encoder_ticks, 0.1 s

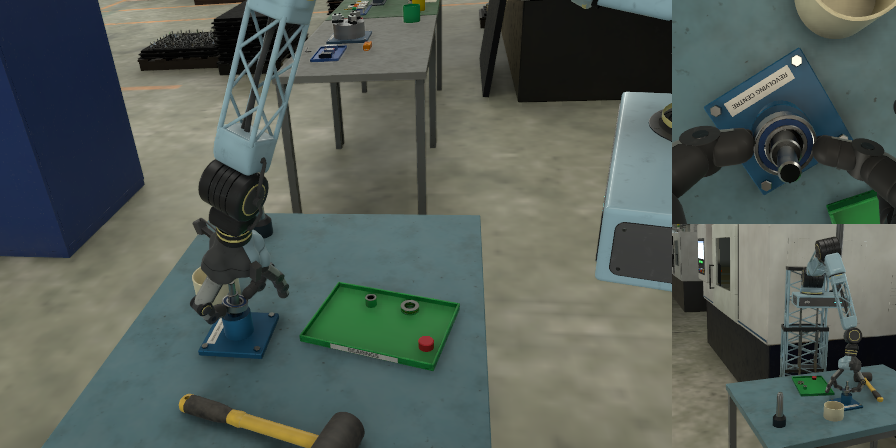R joints 7 64 15 99 95 -21 11, 779 26 924, 26 -12 -96, -35 -94 3, 42, tips 0 -34 157, 30 95 176, 0 31 157, -30 95 176. Torso joints 781. Camera 171 773 1591, 40 -78 -48, -91 -41 -9
2124,2776,2224,3174,3124,1813,2168,42,0,-34,157,30,95,176,0,31,157,-30,95,176,781

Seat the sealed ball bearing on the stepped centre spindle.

2147,2772,2253,3170,3182,1794,2117,43,0,-35,157,30,95,176,0,31,157,-30,94,177,781
